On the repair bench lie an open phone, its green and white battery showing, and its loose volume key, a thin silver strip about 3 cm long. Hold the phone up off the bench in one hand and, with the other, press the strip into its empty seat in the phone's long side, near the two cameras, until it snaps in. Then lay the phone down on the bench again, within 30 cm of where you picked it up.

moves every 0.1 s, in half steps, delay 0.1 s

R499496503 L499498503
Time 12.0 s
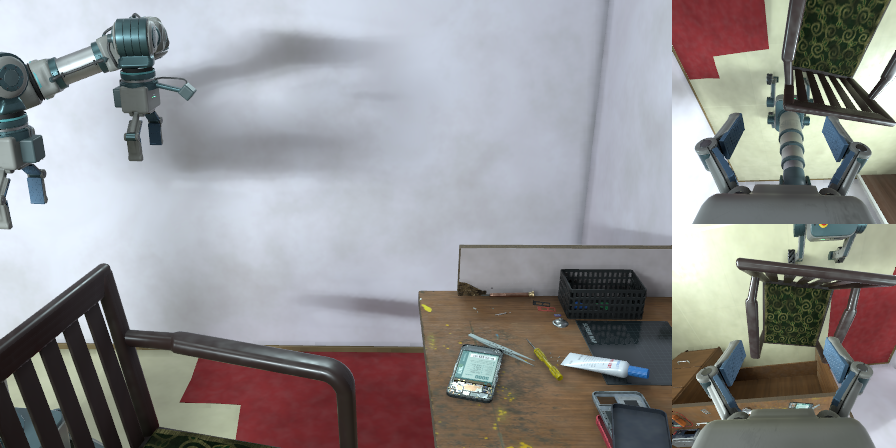C522 R380609521500600501513499599096e329569462 L410608598501600501487501401096e393567677

B500503500
B499510500
B499521500
B498532499
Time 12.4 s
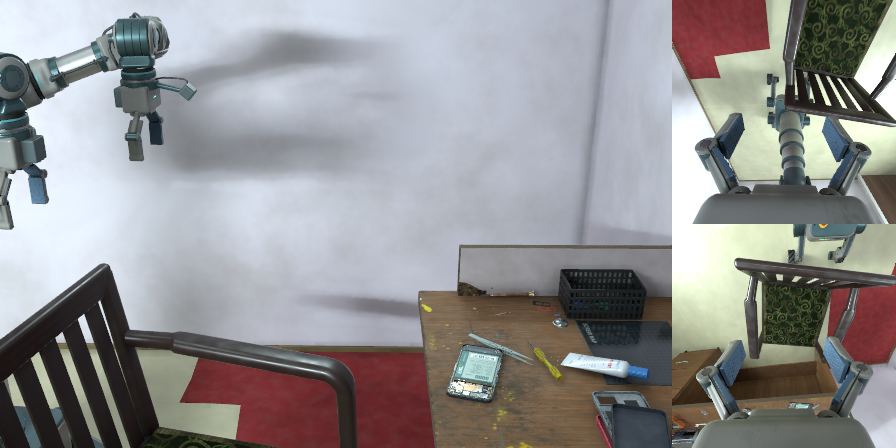C522 R381610524500600502513498599096e330569466 L410608601501600501487502401096e393567681

R499494516 B497542499
L499498518 B497550499
B497556499
B496561499
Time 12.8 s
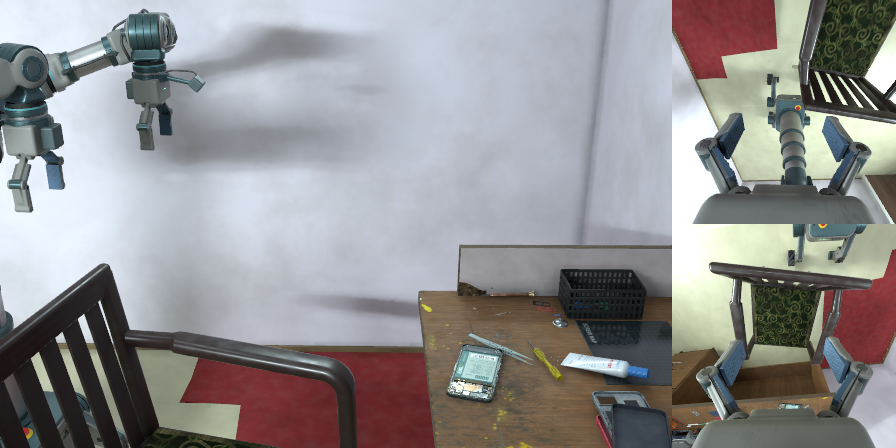C522 R382609542500600501513499599096e332568481 L411608619501600501487501401096e394567697

B495564500
B495566499
B496568499
B496568499
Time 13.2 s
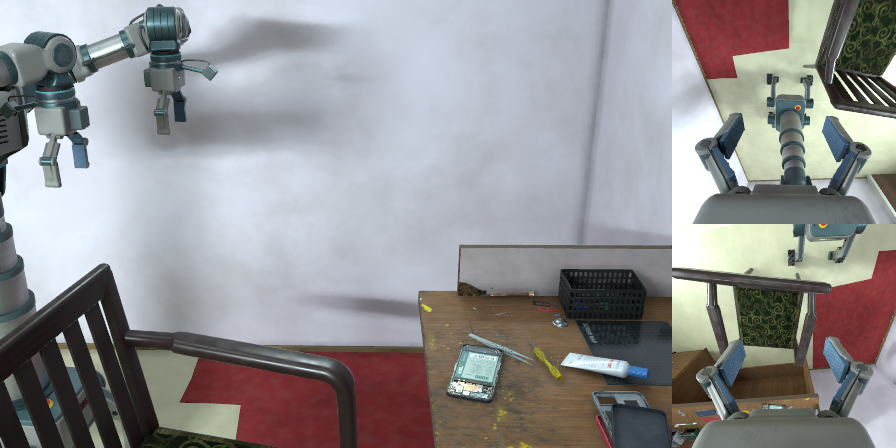C522 R383609571500600501514499599096e332569508 L413608648501600501487501401096e396567723

B496564499
B496560499
B496554500
B497547500
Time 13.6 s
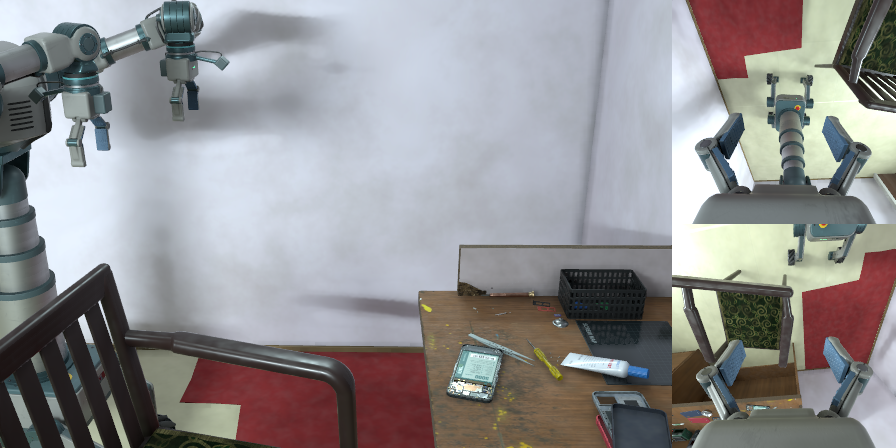C522 R385609601500600501514499599096e333569541 L415608678501600500486500401096e398567755

B498538500
B498528499
B498518500
B500508500
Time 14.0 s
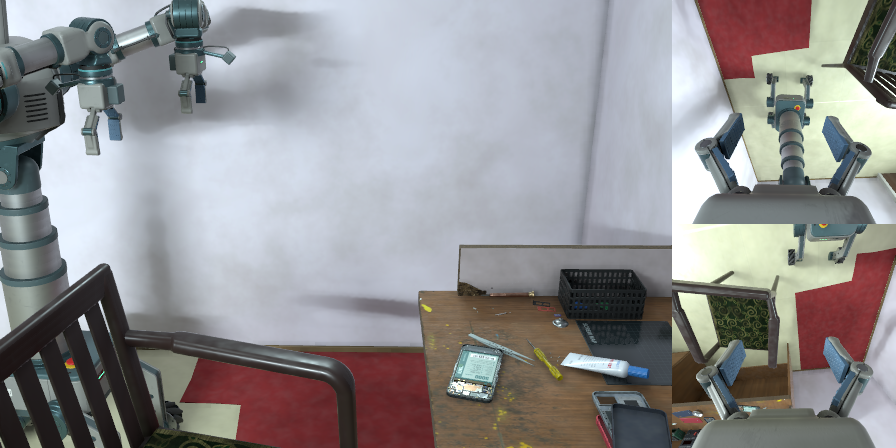C522 R386609614500600500514500599096e333570552 L416608691500600500486500401096e399567766

B502503498
B506503495
B511507492
L501498506 B516511488
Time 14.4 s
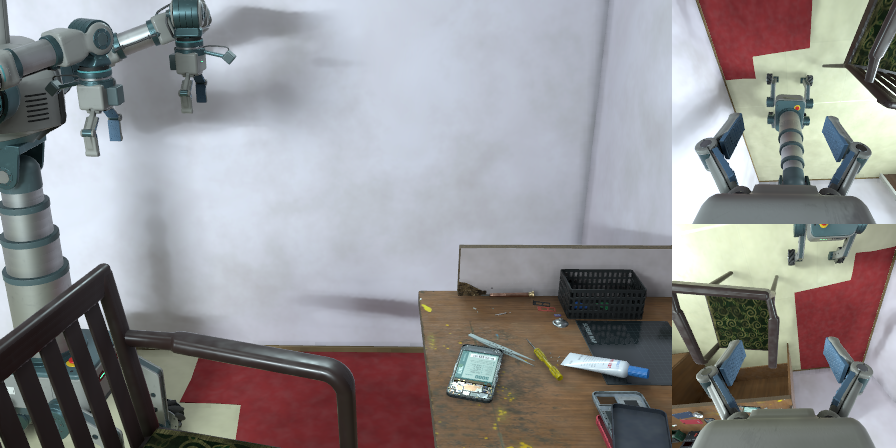C522 R386610612500600501515499599096e333570554 L417608689501600501485501401096e401567767

B521515484
B526517480
B530519477
B534521474
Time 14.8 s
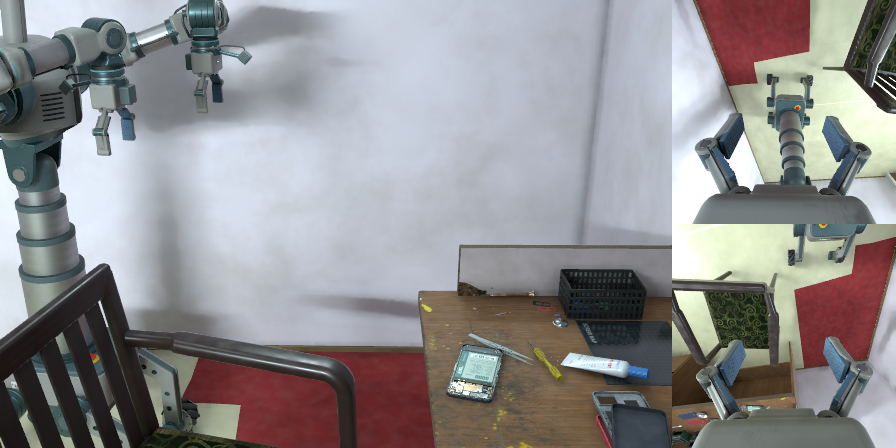C522 R394609614500600501521499598096e339569559 L430608689501600500479501402096e419567769

B539523470
B543524467
B546527465
B549530462
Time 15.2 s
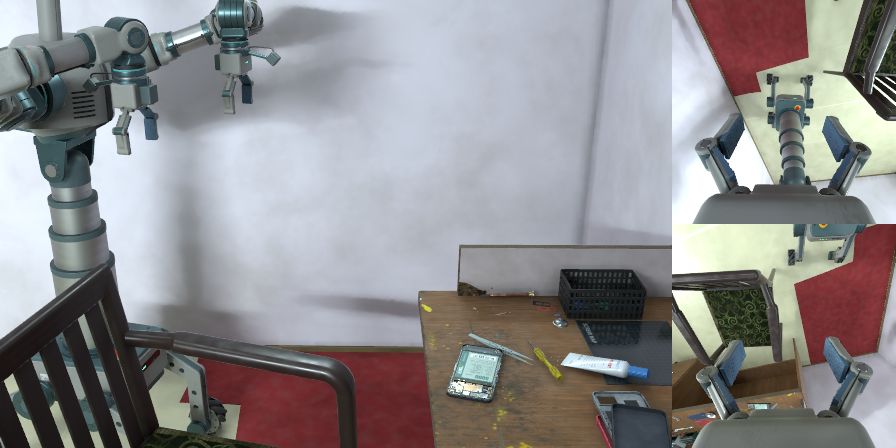C522 R404609614500600501529499596096e343569562 L446608685501600501471501404096e438567766

B552532460
B555533458
B558534456
B561535454
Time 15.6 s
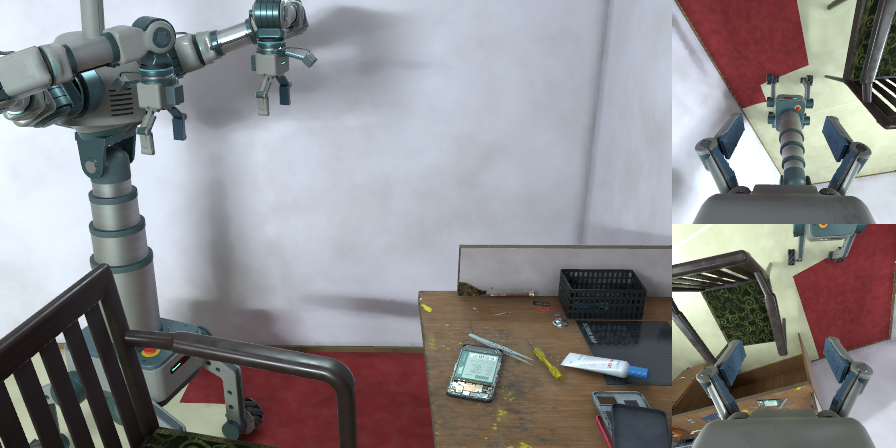C522 R418609612501600501540499592096e352569568 L467607677501600501460501408096e469567760

B562537453
B563538452
B564538451
B564537452
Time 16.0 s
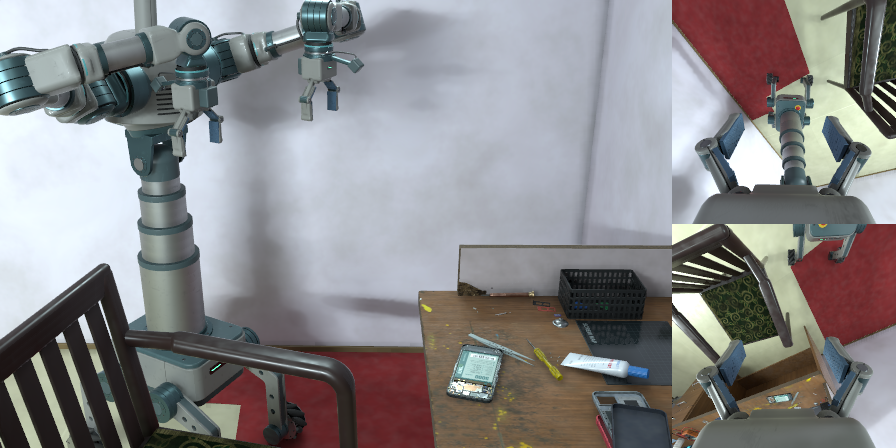C522 R436609608500600501553499585096e364569574 L494608666501600500447501415096e506567747

B565537452
B566539453
B564539451
B562537451
